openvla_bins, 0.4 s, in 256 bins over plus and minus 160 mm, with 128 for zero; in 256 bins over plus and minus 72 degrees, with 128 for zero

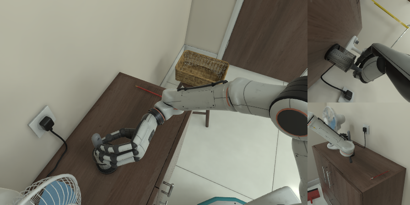R -168 153 711, -99 13 1, 11 84 -52, 21, tips 22 44 176, 30 87 179, 5 86 178, -18 86 173, -39 83 155. Camera 797, 3 -60 -80

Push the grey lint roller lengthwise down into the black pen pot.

151 122 123 128 128 128 94 128 115 128 128 141 127 128 142 127 128 139 127 129 141 128
